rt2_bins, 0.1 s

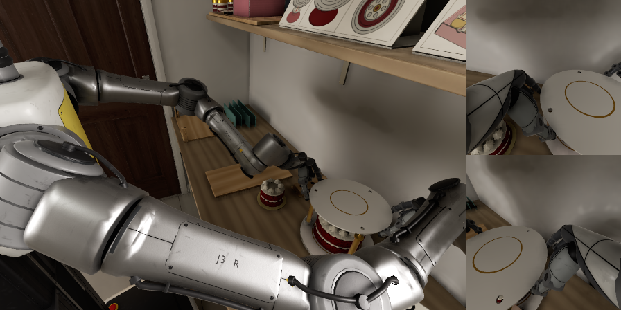R 761 -417 175, -14 52 -84, 97 23 -2, 58, tips 10 0 134, 16 102 135, 7 47 79, -11 44 70. L 700 -209 174, 16 -51 -85, -94 -33 2, 58, tips 10 0 134, 15 -102 135, 7 -47 79, -11 -44 70. Base. Camera 178 -530 709, 44 69 -58, 84 -55 -2

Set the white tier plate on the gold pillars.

0 128 128 127 128 128 128 116 128 128 128 128 128 128 128 128 128 128 128 128 128 128 128 128 128 128 114 128 128 128 128 128 128 128 128 128 128 128 128 128 128 128
